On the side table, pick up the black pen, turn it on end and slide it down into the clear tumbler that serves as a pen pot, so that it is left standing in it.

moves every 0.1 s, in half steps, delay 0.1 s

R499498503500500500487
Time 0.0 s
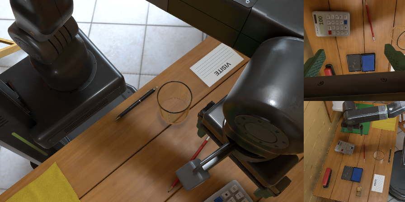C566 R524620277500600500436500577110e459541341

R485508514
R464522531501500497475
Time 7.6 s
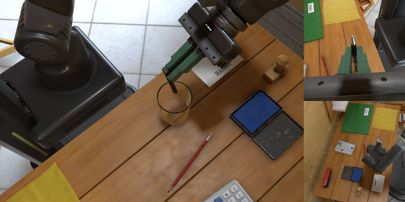C566 R500628320430559459450500587008e468542360

hold
hold
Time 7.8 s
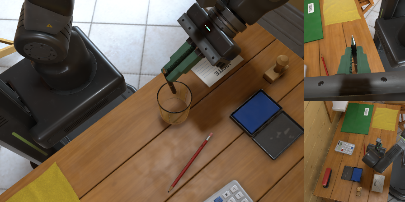C566 R500628320430559459450500587008e468542360

R498518501
R496540500
R492558497
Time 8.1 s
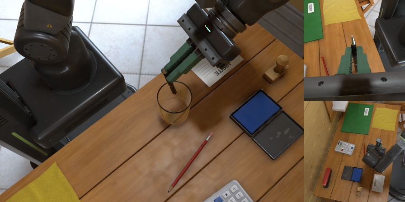C566 R500631320430558459450500587008e470543360

R489568496
R488568495
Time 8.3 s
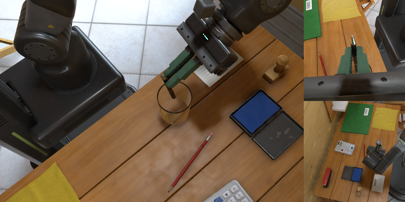C566 R499638319430558459450500587008e474544360

R487560495
R489544496
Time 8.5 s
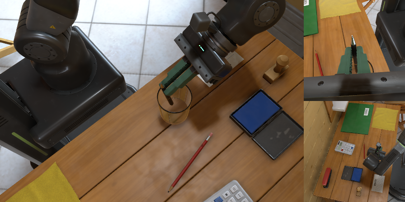C566 R498645319429558459450500587008e478546359

R492530497
R496518500
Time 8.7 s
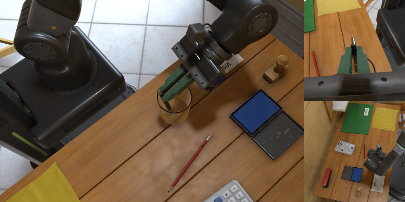C566 R497649318430558459450500587008e479547359

R498510501
R498504501
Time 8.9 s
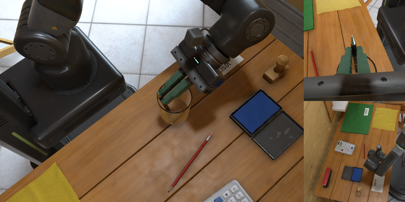C566 R497651318430558459450500587008e481548359

hold
hold
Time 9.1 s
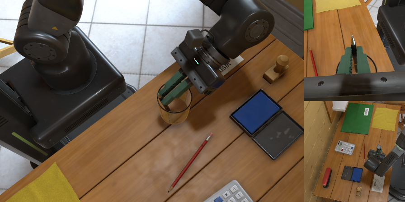C566 R497652318430558459450500587008e481548359

hold
R498500501500500500527
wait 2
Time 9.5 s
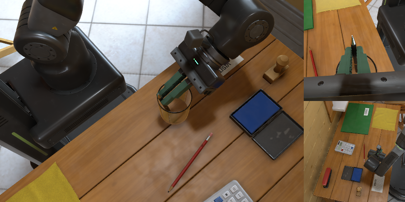C566 R497652318430558459450500587008e481548359

hold
R498498501
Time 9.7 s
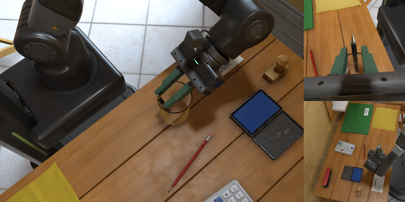C566 R497652318430558460450500587035e481548359

hold
R504486504502500499525
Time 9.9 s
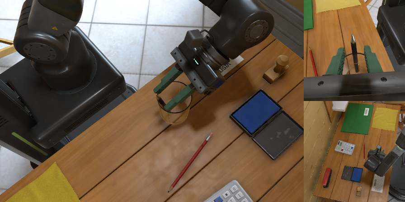C566 R497652318430558460450500587035e481548359

R517466512
R527442518
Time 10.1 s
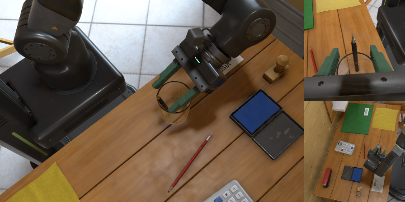C566 R498650319430559460450499587060e480548359

R530424521
R527414518
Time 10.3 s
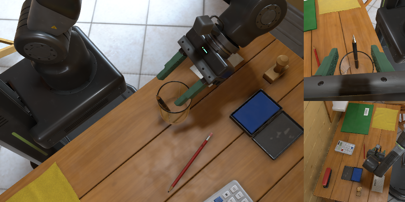C566 R502643321430559460450500587060e478546360

R522410513
R514416511498500501500
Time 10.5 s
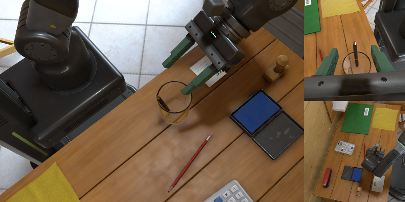C566 R505633322430559460450499587060e474545361

R508432507
R502458504
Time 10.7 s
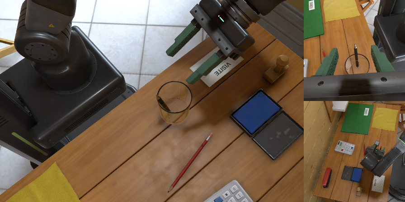C566 R506625323430559460450500587060e471543361

R500482500
R498494501
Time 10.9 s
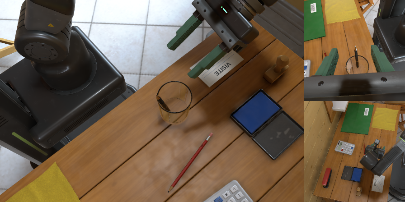C566 R506621324430559460450500587060e469542361

hold
hold
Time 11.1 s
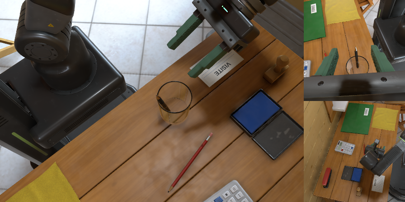C566 R507621324430559460450500587060e469542361

hold
hold
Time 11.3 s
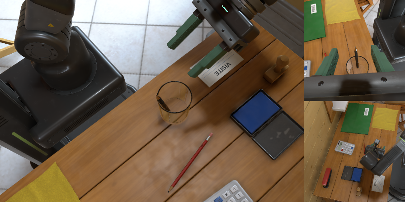C566 R507621324430559460450500587060e469542361

hold
hold
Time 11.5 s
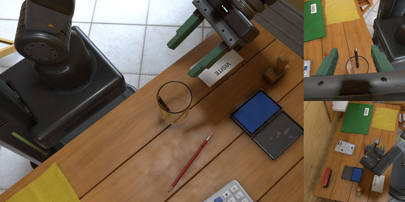C566 R507621324430559460450500587060e469542361

hold
hold
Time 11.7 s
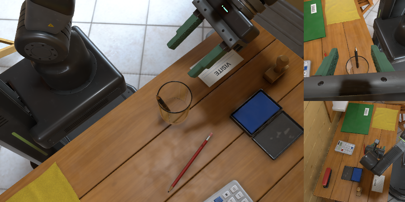C566 R507621324430559460450500587060e469542361

done
